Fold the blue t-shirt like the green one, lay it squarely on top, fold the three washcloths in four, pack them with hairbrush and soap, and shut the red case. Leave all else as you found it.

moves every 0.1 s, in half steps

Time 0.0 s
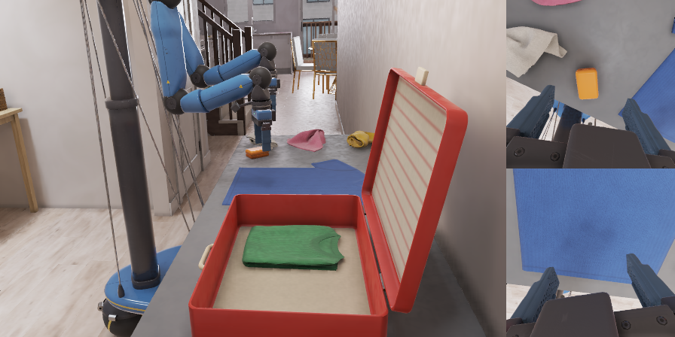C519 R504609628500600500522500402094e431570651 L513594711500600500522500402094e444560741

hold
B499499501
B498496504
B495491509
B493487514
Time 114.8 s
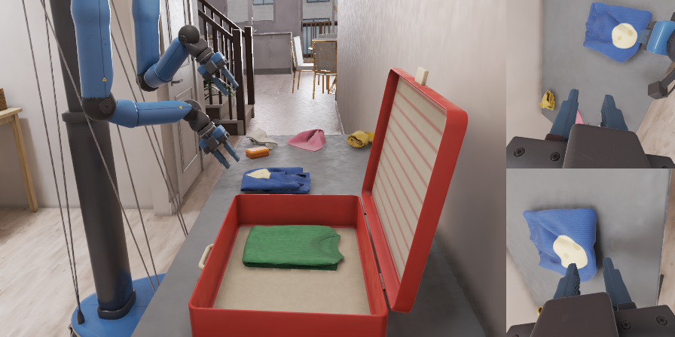C519 R479622625558581494419558508034e387556577 L480563649558581493420559509034e396556701

R501496482490478507500 L510520507501500504500
R501498474487472509500 L513524511501500504500
R501496474486470511500 L513526511500500507500
R502494476486470511500 L513526511500500507500
R502496476487470509500 L513526511500500507500
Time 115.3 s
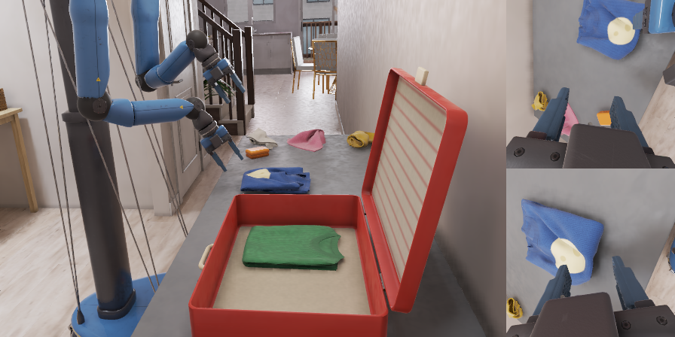C519 R479621619551586498416550480058e384556576 L484569652553584494416554510058e396556699

R502498476487470509500 L513526511502500506500
R502496476486470511500 L513526508502500506500
R502496476486470511500 L512526506500500507500
R502498479486470511500 L512524506500500507500
R501498482486470511500 L512524506502500506500
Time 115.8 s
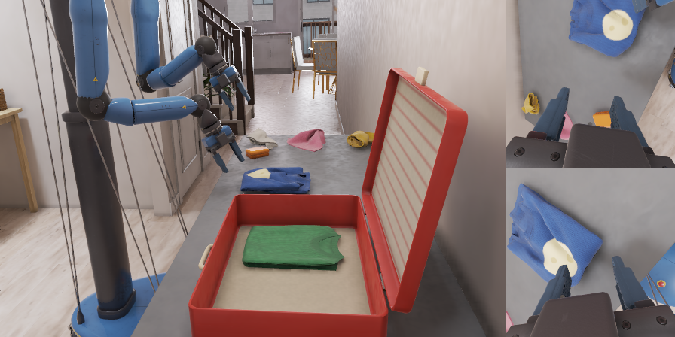C519 R480620612542591501422537450058e383556578 L487577654548588494413548510058e397556697

R503496483486468511500 L511526504502500506500
R503496483487468509500 L509526506500500507500
R504498485487470509500 L509524506500500507500
R502498486486470511500 L510524503500500507500
R502498489486470511500 L510524500502500506500
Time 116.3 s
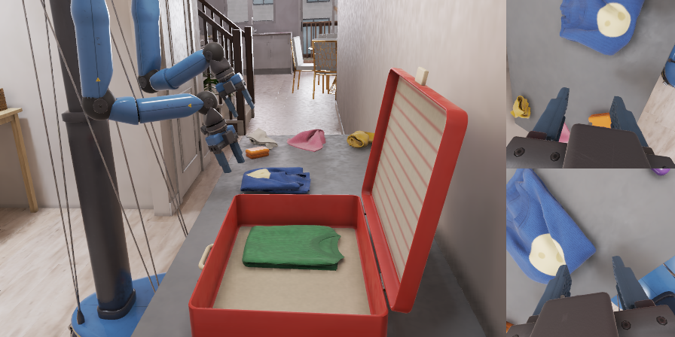C519 R480620608533594500438522425058e387557581 L490584655542591495410542511058e400557695

R504500492486470511500 L508524501502500506500
R505500494487470509500 L508526501500502507500
R505500496489470508500 L507524500500502507500
R503500498490468507500 L506524498502504506500
R504500499493466508500 L506524498502506506500
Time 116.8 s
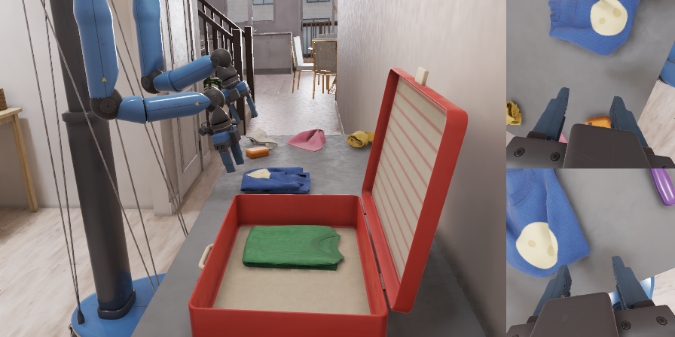C519 R482620607525597498462507408058e391557583 L493591655535593496408536513058e403557693

R504500499495466506500 L508524497503506508500
R506500501496466505500 L506524495503506508500
R506502501496466505500 L505522494503506508500
R506502501495466506500 L505522494502508509500
R504500502494466505500 L507524492500508507500
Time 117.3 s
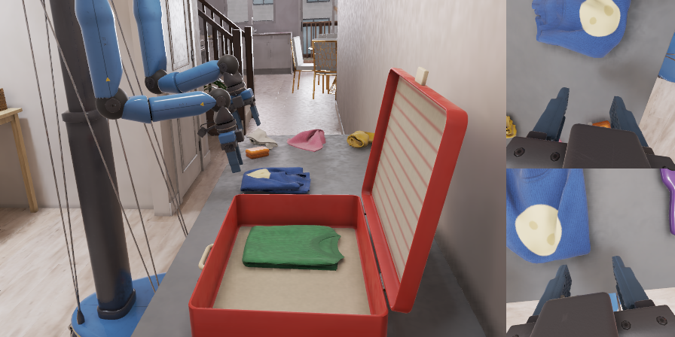C519 R483620607520598501495502400058e395557584 L494598654528596496406528520058e407557691

R503500500495466504500 L507524492502506506500
R503502500496468505500 L504522492503506508500
R504502499495468506500 L504522492503508508500
R506502501495466506500 L504522492503508508500
R504502502495466506500 L503522490503506508500
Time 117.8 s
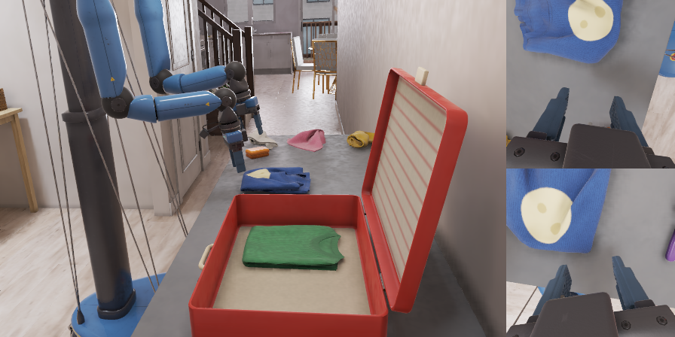C519 R484621607514599501527498404058e399557585 L496605652521598497406521527058e412557688

R506502501496466505500 L504522489503506508500
R504502499496466505500 L503524490502506506500
R503502500494466505500 L503522490500506507500
R504502502494466505500 L503522490502506509500
R506504501496466505500 L503524490503508508500
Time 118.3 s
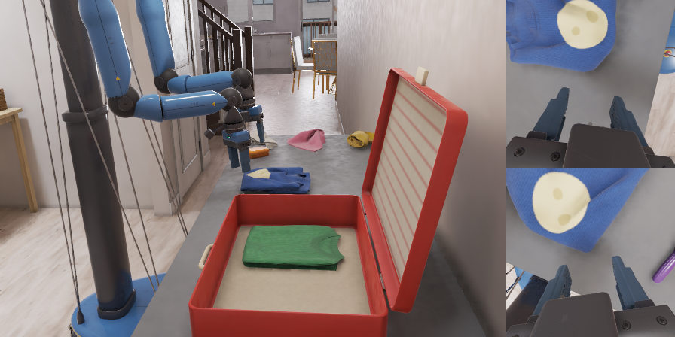C519 R486621607509600500558495418058e404556586 L497612649513599498406513533058e418556686

R504504499496466505500 L503524490502508506500
R503504500496466505500 L501522492502506506500
R504504502496466505500 L501522492502506506500
R505504504498466504500 L501522492502508506500
R506506508500466503500 L501522492502508506500
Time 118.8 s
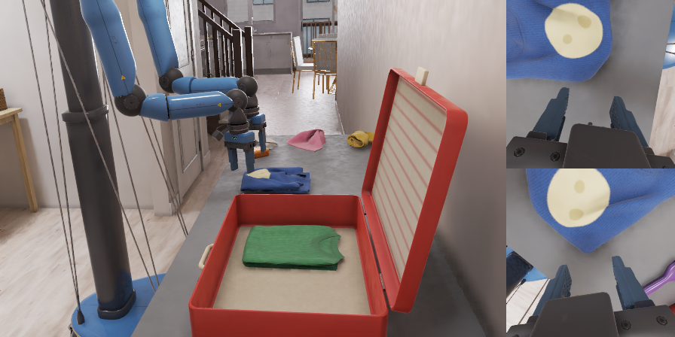C519 R487623607504600500581497442058e408556587 L498618647507600499409506540058e422555683

R507508510500466503500 L502522489501508504500
R506510508500466503500 L500524490499508506500
R506510511500466503500 L500524490500508507500
R506510511500468503500 L500522490501506504500
R504510509500474503500 L500518490501506504500
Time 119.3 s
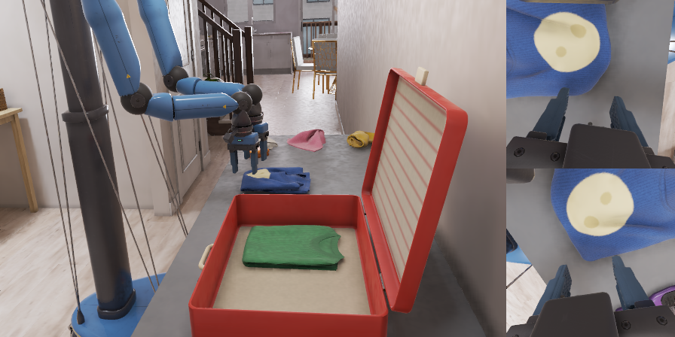C519 R489626610501600500596499472058e412555589 L498625644501600500411501547058e427554680

R502506506500480503500 L500512493
R502502503 L500504497500502500500
R501500502500498500500
L498500501
hold
